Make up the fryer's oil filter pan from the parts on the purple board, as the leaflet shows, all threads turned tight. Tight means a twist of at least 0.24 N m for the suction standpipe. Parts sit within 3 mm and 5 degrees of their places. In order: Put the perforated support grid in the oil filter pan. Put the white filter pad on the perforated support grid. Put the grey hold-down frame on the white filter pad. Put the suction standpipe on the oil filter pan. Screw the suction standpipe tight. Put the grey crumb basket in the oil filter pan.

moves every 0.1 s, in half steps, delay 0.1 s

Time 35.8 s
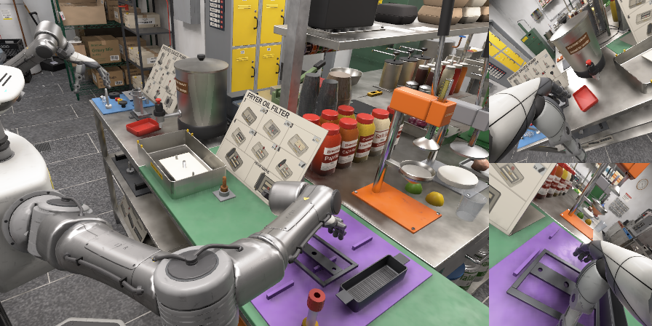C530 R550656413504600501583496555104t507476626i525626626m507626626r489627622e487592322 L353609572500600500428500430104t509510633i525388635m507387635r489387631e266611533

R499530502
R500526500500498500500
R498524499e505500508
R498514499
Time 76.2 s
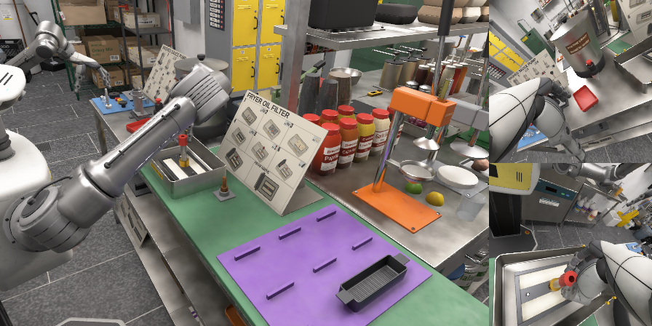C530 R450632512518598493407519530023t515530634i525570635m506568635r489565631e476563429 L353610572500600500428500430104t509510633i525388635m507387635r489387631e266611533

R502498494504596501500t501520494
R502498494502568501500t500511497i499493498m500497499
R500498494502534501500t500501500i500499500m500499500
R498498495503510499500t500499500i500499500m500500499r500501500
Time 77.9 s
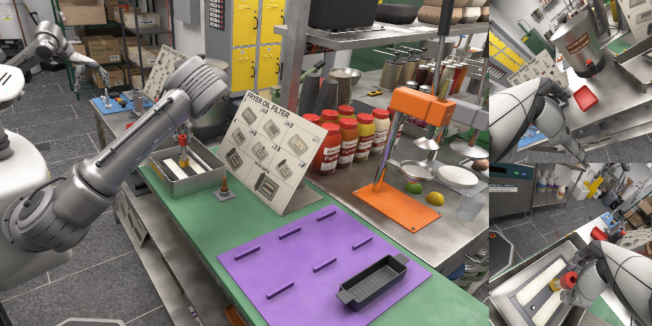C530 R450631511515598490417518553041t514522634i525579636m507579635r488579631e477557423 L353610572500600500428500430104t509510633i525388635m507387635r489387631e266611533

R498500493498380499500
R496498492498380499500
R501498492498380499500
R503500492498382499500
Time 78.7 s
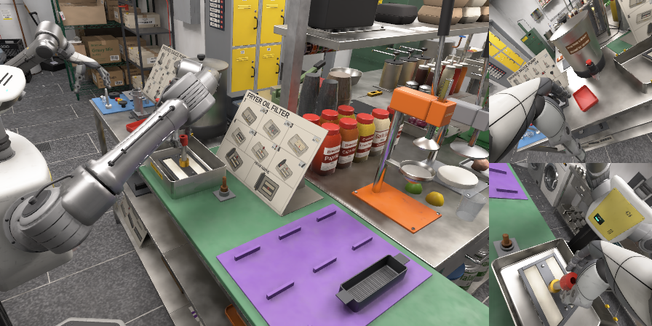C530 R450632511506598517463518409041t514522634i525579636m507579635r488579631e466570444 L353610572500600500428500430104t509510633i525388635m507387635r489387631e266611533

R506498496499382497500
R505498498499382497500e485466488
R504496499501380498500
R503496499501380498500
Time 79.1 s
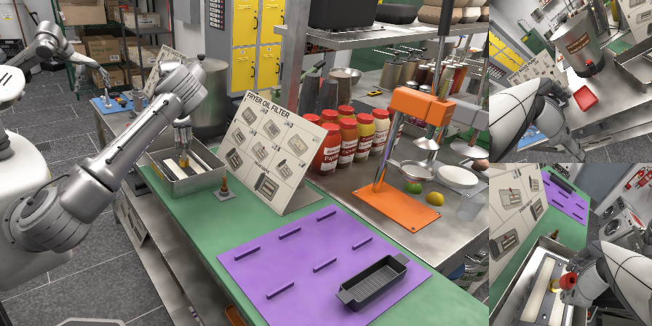C530 R451632511491598515546518413041t514522634i525579636m507579635r488579631e462565444 L353610572500600500428500430104t509510633i525388635m507387635r489387631e266611533

R502496501501380498500
R504496501501380498500e529480455
R502498501503380499500
R499498502503380499500
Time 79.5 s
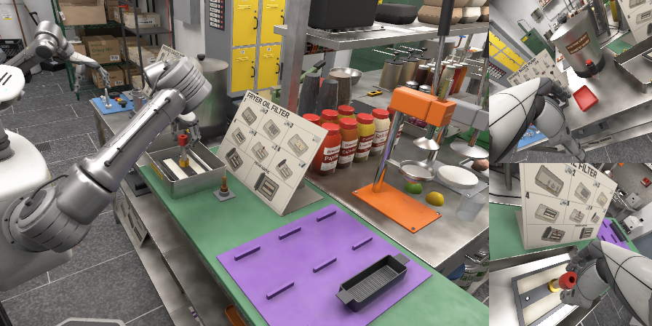C530 R451632511483598502597518481041t514522634i525579636m507579635r488579631e467559436 L353610572500600500428500430104t509510633i525388635m507387635r489387631e266611533

R499496502502380501500
R497496501500380500500
R498498499502380501500e561542454
R498498499502394501500
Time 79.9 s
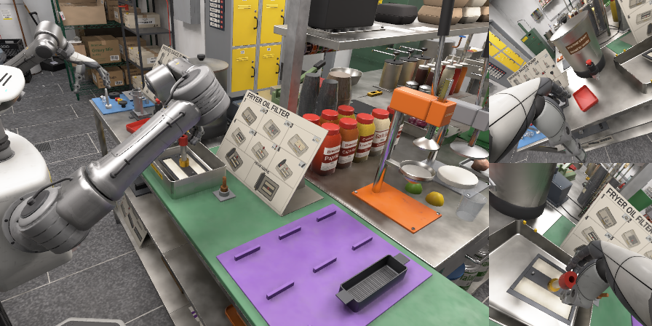C530 R451632511487598488576518562041t514522634i525579636m507579635r488579631e479562425 L353609572500600500428500430104t509510633i525388635m507387635r489387631e266611533

R499498497502414501500t500501500i500498500m500499500r500499500
R499498497501448503500t501505500i500494500m500496500r500495500
R499498497503480503500m500495500
Rt501505500i500494500m500495500r500495500
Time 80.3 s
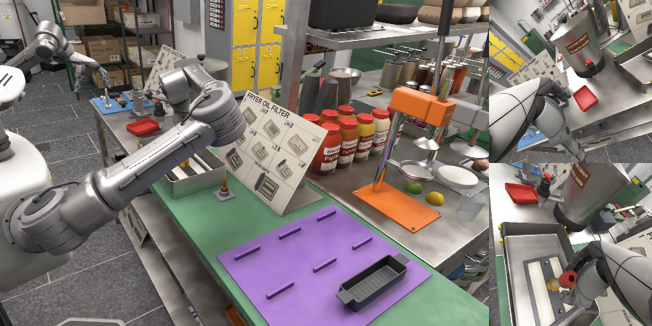C530 R451632511497598482525518595038t514523634i525577636m507578635r488578631e487571419 L353610572500600500428500430104t509510633i525388635m507387635r489387631e266611533

Rt501504500i500494500m500495500r500495500
R501498496500500500500t501504500i500494500m500495500r500495500
R501500496t501504500i500499499m500495500r500495500
Rt500499500m500495500r500495500
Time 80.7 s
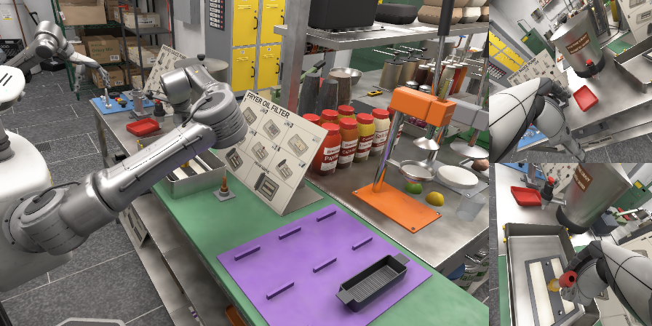C530 R451631512496599483524517596027t515528634i525571636m507571635r489571631e488571418 L353610572500600500428500430104t509510633i525388635m507387635r489387631e266611533

Rt500502500i500496499m500499500r500494500
Rt501509498i499491499m500498499
Rt502517495i499488497m500497498
Rt502521494i498486496m500495498
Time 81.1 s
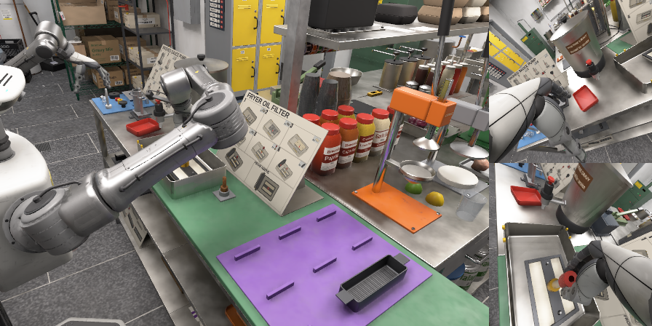C530 R451632512496599483524517596025t515529634i525571636m507569636r489564632e488571418 L353610572500600500428500430104t509510633i525388635m507387635r489387631e266611533

R499498497500502500500t502520494
R499498497500524500500t502520494i498485496m500494498r500499500
R501498496500556500500t502520494
R502498494500586500500t502520494i498486496
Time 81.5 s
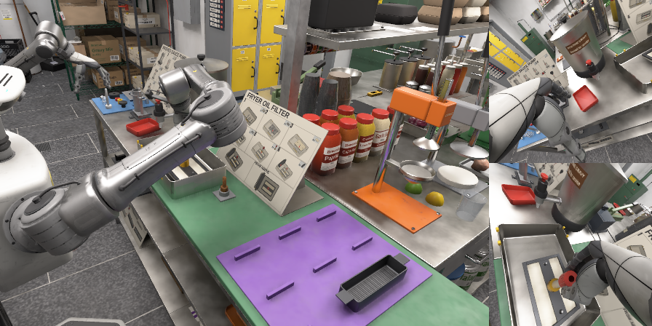C530 R451632511494599484535517592023t515530634i525570636m507569635r489563631e487570419 L353609572500600500428500430104t509510633i525388635m507387635r489387631e266611533

R502498494500606500500t502520494e440448542
R502498494500618500500t502520494m499495498
R502498494498620499500t502520494
R502498494498620499500t502521494
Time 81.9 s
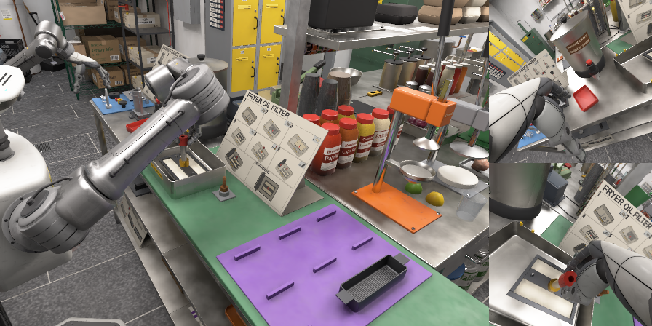C530 R451632511483598493590518540023t515530634i525570636m506568635r489563631e477561426 L353610572500600500428500430104t509510633i525388635m507387635r489387631e266611533

R500498494499620497500t502521494e440498561
R500498494499620497500t502521494m500496499
R500498494498620499500t502521494
R500498494500620500500t502521494
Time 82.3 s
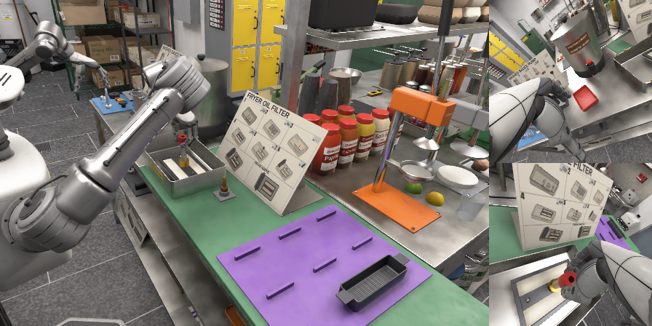C530 R451632511485599508588517456023t515530634i525569636m506568635r489563631e465559437 L353610572500600500428500430104t509510633i525388635m507387635r489387631e266611533

R500500494500622500500t502521494e481534540
R500498494500620500500t502521494
R499498496500620500500t502521494
R499500496502620501500t502521493
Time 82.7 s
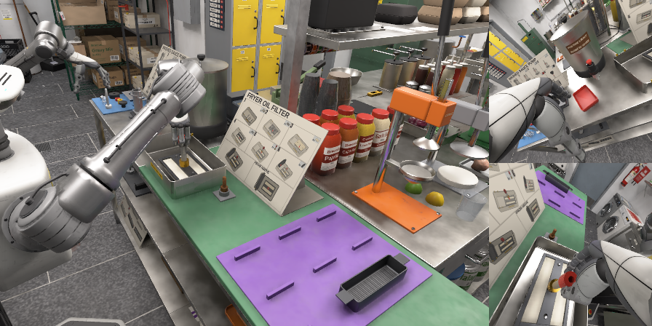C530 R450632511497599517523517404023t515529634i525569636m506567635r489563631e462566445 L353610572500600500428500430104t509510633i525388635m507387635r489387631e266611533

R499498496502620501500t501521493e524526498
R501498496501622503500t501521493
R501498496501622503500t501522494
R501498496502622501500t501521494e543496458
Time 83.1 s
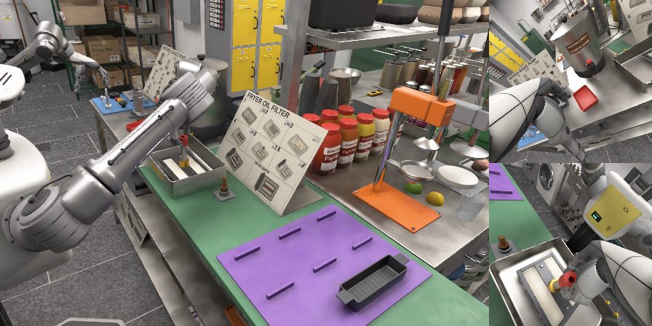C530 R450632511512598513440518422023t515529634i525569636m506567635r489563631e467571444 L353610572500600500428500430104t509510633i525388635m507387635r489387631e266611533

R503498497504620501500t501522494m501497499
R503498497504620501500t501522493i499488496
R503498497504620501500t501522493e529464436
R503498497502620501500t501521494
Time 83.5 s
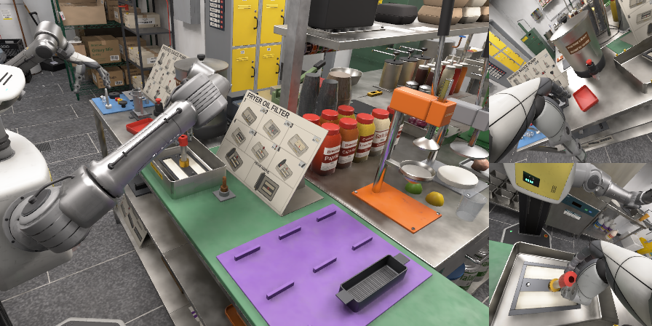C530 R450632512519598500402519497023t515529634i525569636m507568635r489563631e475567434 L353610572500600500428500430104t509510633i525388635m507387635r489387631e266611533

R504498495502620501500t501521494i498487496
R502498494504606501500t501521494m500495498
R502498494504586501500t501518495i498488497m500496498
R500498494502554501500t500507498i499495499m500498499
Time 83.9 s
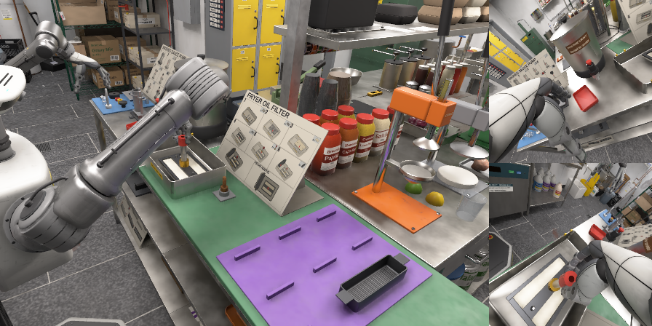C530 R451632512513598487430518569023t515530634i526570636m507569635r489563631e476556422 L353610572500600500428500430104t509510633i525388635m507387635r489387631e266611533

R498498493501524498500t500499500i500499500m500499500
Ri500500499m500501500r500501500
Rt500499500r500502500
Rt500499500i500501500m500501500
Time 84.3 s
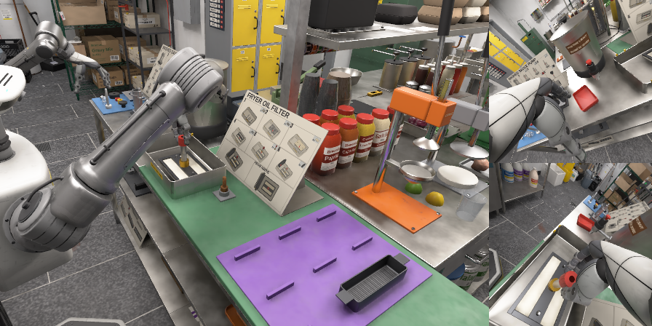C530 R450632512510598485443518580027t515528634i526572636m507571635r489563631e473551419 L353610572500600500428500430104t509510633i525388635m507387635r489387631e266611533

Rt500498500i500502500m500502500r500503500
Rt499494500i500507500m500506500r500507500
Rt499494500i499508500m500509500r500511500
Rt499496500i499505500r500511500
R501498498t500499500m500502500r500509500
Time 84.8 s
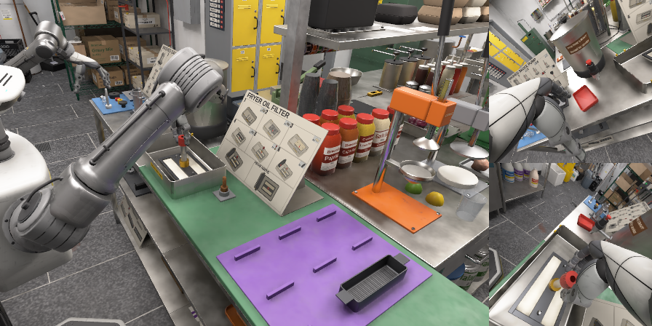C530 R450632511511598485443518580038t514524634i526578636m507577635r488571631e473551419 L353610572500600500428500430104t509510633i525388635m507387635r489387631e266611533

R501498498502492501500
R499498496500464500500
R499498496500432500500i500499500
R498500495499404502500e520560545
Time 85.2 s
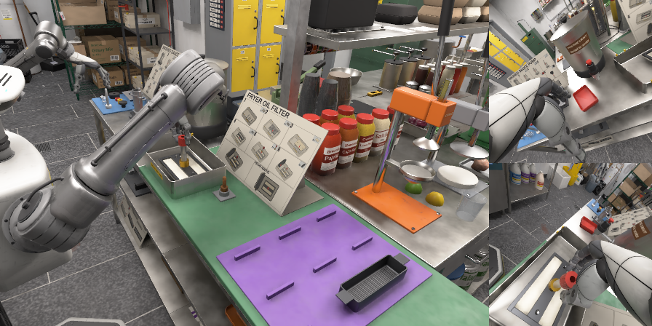C530 R450632511512598487435518573041t514523634i525579636m507579635r488579631e475553420 L353609572500600500428500430104t509510633i525388635m507387635r489387631e266611533

R498500493497388501500
R498498493498382499500
R498498493498380499500
R499498491498380499500
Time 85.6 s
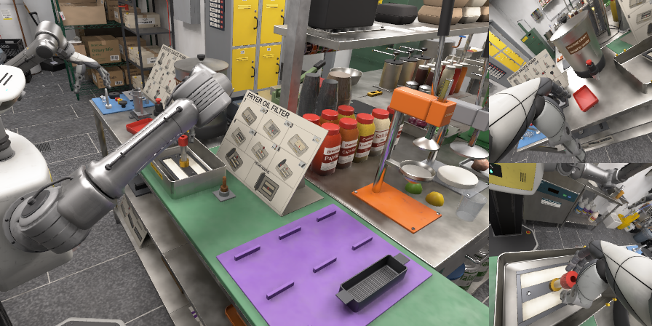C530 R450632511518598499402518507040t514523634i525579636m507579635r488579631e477565430 L353610572500600500428500430104t509510633i525388635m507387635r489387631e266611533

R501500492498380499500
R502500494498380499500e449518558
R502498494496380499500
R502496494497380497500
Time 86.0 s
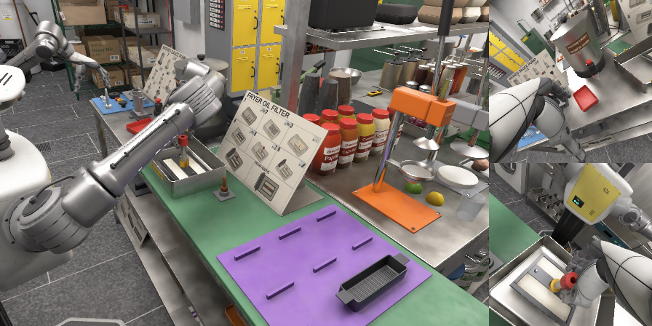C530 R451632511511598514433518428040t514523634i525579636m507579635r488579631e470571442 L353610572500600500428500430104t509510633i525388635m507387635r489387631e266611533

R504498495499380497500
R503498497499380497500e469476510
R505498498499380497500
R503496499499380497500
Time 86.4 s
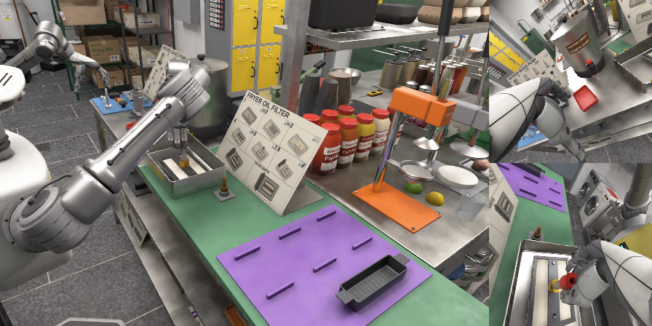C530 R451632511497598518513518402040t514523634i525579636m507579635r488579631e463568445 L353610572500600500428500430104t509510633i525388635m507387635r489387631e266611533

R503496499501380498500
R502496501501380498500e512470466
R504496501501380498500
R502496501501380498500
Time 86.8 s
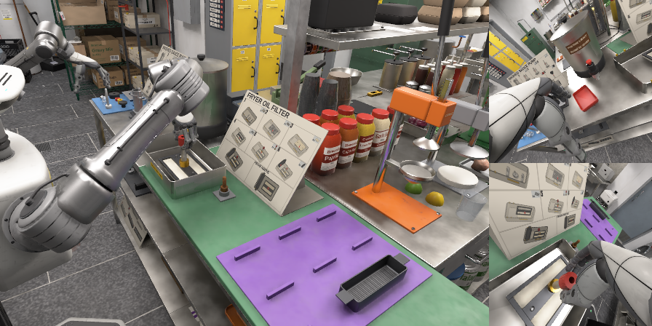C530 R451632511485598509583518448040t514523634i525579636m507579635r488579631e464561440 L353610572500600500428500430104t509510633i525388635m507387635r489387631e266611533

R500498500500380500500
R499498502500380500500e551504448
R499496502502380501500
R496496501502380501500
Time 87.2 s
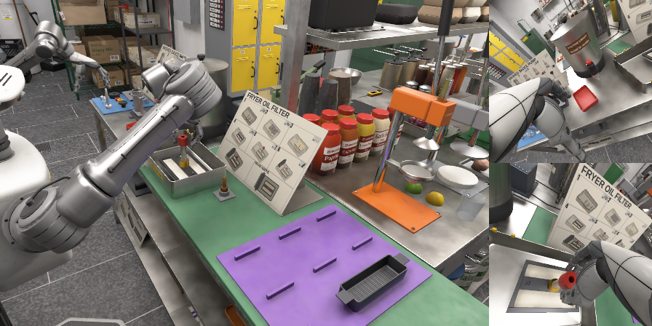C530 R451632511484598493593518531040t514523634i525579636m507579635r488579631e473560429 L353610572500600500428500430104t509510633i525388635m507387635r489387631e266611533

R496498499502386501500
R498498499502402501500
R499498497501426503500t500503500i500496500m500497500r500497500
R499498497501460503500t501505500i500493500m500495500r500495500
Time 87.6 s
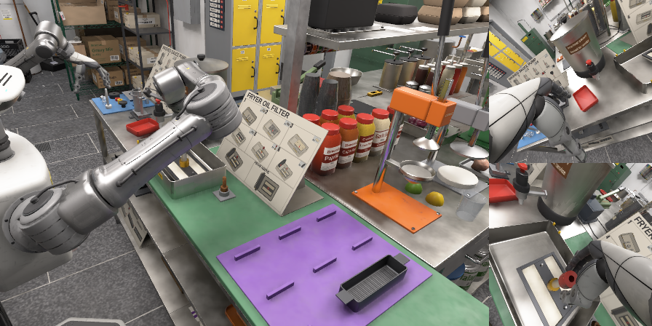C530 R451632511494598483541518589040t514523634i525579636m507579635r488580631e486568420 L353609572500600500428500430104t509510633i525388635m507387635r489387631e266611533

Rm500495500r500495500
R499498497502498501500t501504500i500493500m500495500r500495500
Rt501504500i500493499m500495500r500495500
Ri500498499m500495500r500495500
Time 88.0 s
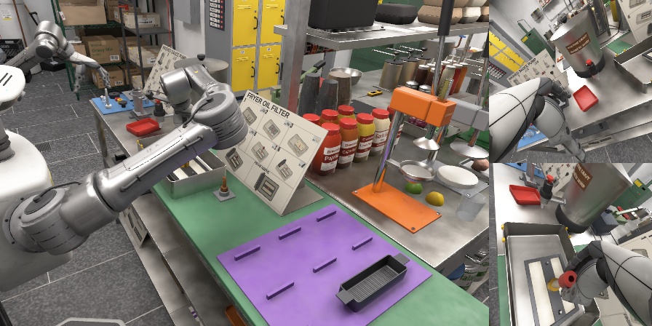C530 R451632512496598483524517595029t515527634i525572636m507573635r489574631e488572419 L353610572500600500428500430104t509510633i525388635m507387635r489387631e266611533

Rt500499500m500495500r500495500
Rm500495500r500495500
Rt501508498i499494499m500498499r500495500
Rt502519495i499488497m500495497
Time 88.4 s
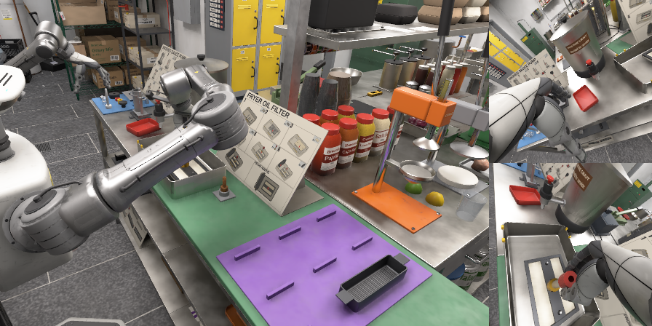C530 R451632512496598483524517595027t515527634i525571635m507569636r489568632e488572419 L353610572500600500428500430104t509510633i525388635m507387635r489387631e266611533

Rt503529491i498483495m500493496
Rt503528490i498483494m499492496
R499498497500510500500t502528491m499491497r500499500
R499498497500538500500t502527491i497482494e479474512
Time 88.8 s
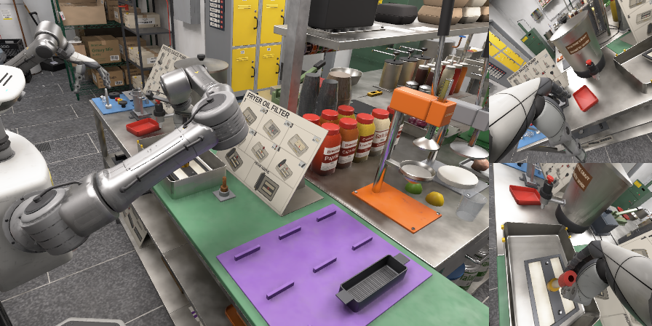C530 R451632511496599483524517595023t515530634i526570635m507569635r489564631e488572419 L353609572500600500428500430104t509510633i525388635m507387635r489387631e266611533

R499498496500568500500t502527491m500492497
R502498494500594500500t502527490
R502498494500612500500t502527490
R502498494500620500500t502527490e430462558
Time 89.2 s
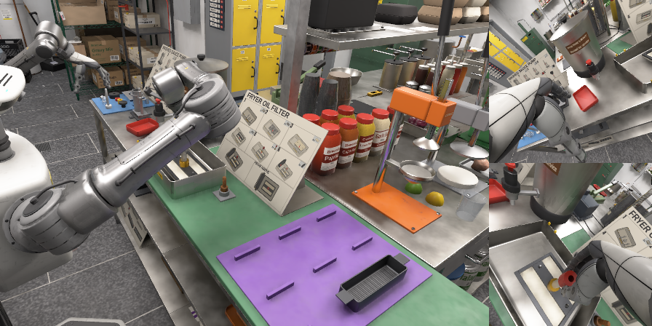C530 R451632511489598487563518576023t515530634i525570635m506568635r489564631e482565422 L353610572500600500428500430104t509510633i525388635m507387635r489387631e266611533

R502498494499622497500t502527491
R502498494499622497500t502527490
R502498494498620499500t502528490
R502498494500620500500t502528490
